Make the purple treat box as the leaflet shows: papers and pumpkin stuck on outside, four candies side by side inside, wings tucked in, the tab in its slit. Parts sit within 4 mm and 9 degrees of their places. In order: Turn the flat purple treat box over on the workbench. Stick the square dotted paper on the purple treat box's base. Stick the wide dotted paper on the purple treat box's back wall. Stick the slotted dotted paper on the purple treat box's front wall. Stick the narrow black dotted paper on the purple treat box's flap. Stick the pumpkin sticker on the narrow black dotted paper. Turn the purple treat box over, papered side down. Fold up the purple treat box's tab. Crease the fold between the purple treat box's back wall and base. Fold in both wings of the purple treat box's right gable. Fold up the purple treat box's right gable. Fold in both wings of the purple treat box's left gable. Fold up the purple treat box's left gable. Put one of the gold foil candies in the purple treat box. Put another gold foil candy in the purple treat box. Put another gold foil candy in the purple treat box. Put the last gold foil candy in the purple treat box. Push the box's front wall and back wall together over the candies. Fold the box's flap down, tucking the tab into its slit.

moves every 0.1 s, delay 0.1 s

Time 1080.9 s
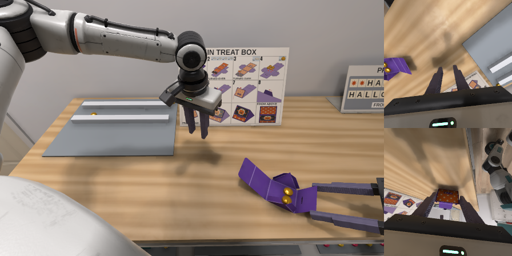C543 R586620306429558540451500413075e624577204 L509604354510599513415501553034e430524330 E531543

L456501531505502498500
L457500531505502498500
L459500534506502497500
L462501538506502497500e474509484
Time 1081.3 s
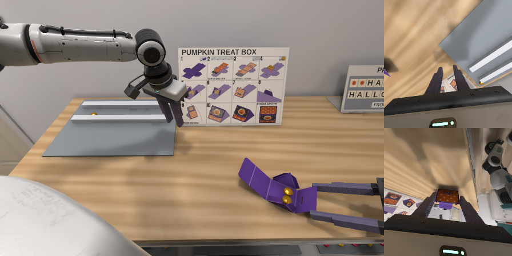C543 R586620306429558540451500413075e624577204 L487604369515597521417501556034e408531321 E531543

L466502542506502496500e482507488
L471501546507503495500e488508492
L477501549508504495500e495506497
L484502552508505495500e503503502
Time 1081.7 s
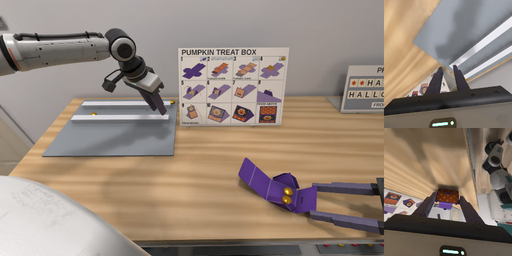C543 R586620306429558540451500413075e624577204 L473605388523593529420501560034e403534318 E531543

L491504553508505494500
L497506553508504494500
L506509547506502497500
L516513540
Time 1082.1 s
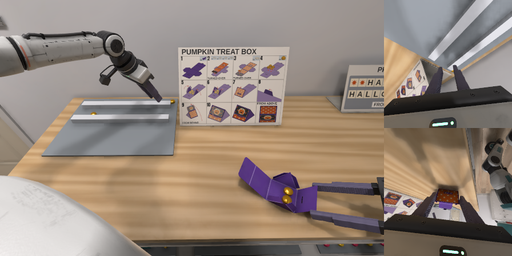C543 R586619306429558540451500413075e624577204 L469606408532588536424501565034e408535321 E531543

L525515534501500500500
L526515530
L518510518
L508504506
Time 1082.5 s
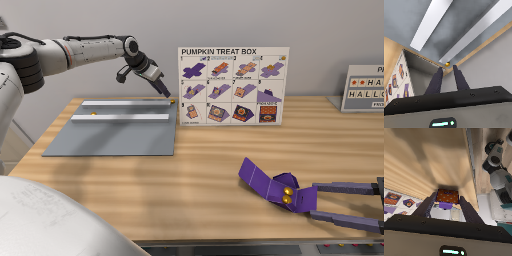C543 R586619306429558540451500413075e624577204 L477612423533587537425500566034e425540331 E531543

hold
hold
hold
hold
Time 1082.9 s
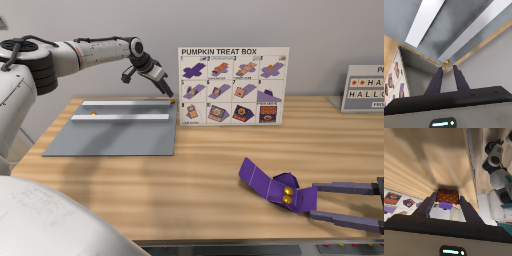C543 R586619306429558540451500413075e624577204 L479613425533587538424500565034e428541332 E531543

hold
L506511504500503500500
L510521507500505500500
L510523507500504500500
